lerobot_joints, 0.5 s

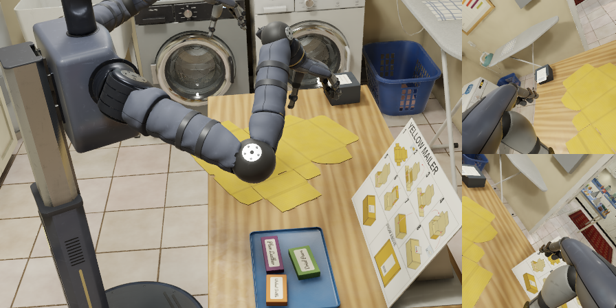R joints 59 56 -35 117 58 -97 42, 528 -283 362, 0 0 -100, 100 0 0, 96, tips 15 -12 123, 21 106 124, 4 106 125, -13 107 122, -28 104 102. L joints 82 49 -59 116 62 -97 57, 532 197 391, 0 0 -100, -100 0 0, 96, tips 15 12 123, 21 -106 124, 4 -106 125, -13 -107 122, -28 -104 102. Torso joints 756. Base. Camera -226 -1410 1084, 35 76 -55, 89 -45 -7
{"right_j1.pos": 59.2, "right_j2.pos": 55.7, "right_j3.pos": -34.9, "right_j4.pos": 116.8, "right_j5.pos": 58.2, "right_j6.pos": -97.0, "right_j7.pos": 41.6, "right_grip.pos": 100, "right_thumb_x.pos": 14.9, "right_thumb_y.pos": -12.0, "right_thumb_z.pos": 123.1, "right_index_x.pos": 21.1, "right_index_y.pos": 105.6, "right_index_z.pos": 124.2, "right_middle_x.pos": 3.9, "right_middle_y.pos": 106.3, "right_middle_z.pos": 125.3, "right_ring_x.pos": -12.5, "right_ring_y.pos": 106.7, "right_ring_z.pos": 121.6, "right_little_x.pos": -28.1, "right_little_y.pos": 104.4, "right_little_z.pos": 102.2, "left_j1.pos": 81.8, "left_j2.pos": 48.6, "left_j3.pos": -58.6, "left_j4.pos": 115.7, "left_j5.pos": 62.4, "left_j6.pos": -97.2, "left_j7.pos": 57.2, "left_grip.pos": 100, "left_thumb_x.pos": 15.1, "left_thumb_y.pos": 12.0, "left_thumb_z.pos": 123.1, "left_index_x.pos": 21.1, "left_index_y.pos": -105.7, "left_index_z.pos": 124.2, "left_middle_x.pos": 4.0, "left_middle_y.pos": -106.2, "left_middle_z.pos": 125.3, "left_ring_x.pos": -12.5, "left_ring_y.pos": -106.9, "left_ring_z.pos": 121.5, "left_little_x.pos": -28.1, "left_little_y.pos": -104.4, "left_little_z.pos": 102.2, "t1.pos": 755.7, "forward.pos": 0.0, "left.pos": 0.0, "turn_left.pos": 0.0}

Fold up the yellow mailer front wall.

{"right_j1.pos": 58.9, "right_j2.pos": 56.2, "right_j3.pos": -34.6, "right_j4.pos": 117.0, "right_j5.pos": 58.5, "right_j6.pos": -96.8, "right_j7.pos": 41.6, "right_grip.pos": 100, "right_thumb_x.pos": 14.9, "right_thumb_y.pos": -12.0, "right_thumb_z.pos": 123.1, "right_index_x.pos": 21.1, "right_index_y.pos": 105.6, "right_index_z.pos": 124.3, "right_middle_x.pos": 3.9, "right_middle_y.pos": 106.3, "right_middle_z.pos": 125.3, "right_ring_x.pos": -12.6, "right_ring_y.pos": 106.7, "right_ring_z.pos": 121.6, "right_little_x.pos": -28.1, "right_little_y.pos": 104.3, "right_little_z.pos": 102.2, "left_j1.pos": 82.0, "left_j2.pos": 48.1, "left_j3.pos": -58.7, "left_j4.pos": 115.6, "left_j5.pos": 62.2, "left_j6.pos": -97.5, "left_j7.pos": 57.4, "left_grip.pos": 100, "left_thumb_x.pos": 15.1, "left_thumb_y.pos": 12.0, "left_thumb_z.pos": 123.1, "left_index_x.pos": 21.1, "left_index_y.pos": -105.7, "left_index_z.pos": 124.2, "left_middle_x.pos": 4.0, "left_middle_y.pos": -106.2, "left_middle_z.pos": 125.3, "left_ring_x.pos": -12.5, "left_ring_y.pos": -106.9, "left_ring_z.pos": 121.5, "left_little_x.pos": -28.1, "left_little_y.pos": -104.4, "left_little_z.pos": 102.2, "t1.pos": 755.7, "forward.pos": 0.0, "left.pos": 0.0, "turn_left.pos": 3.5}
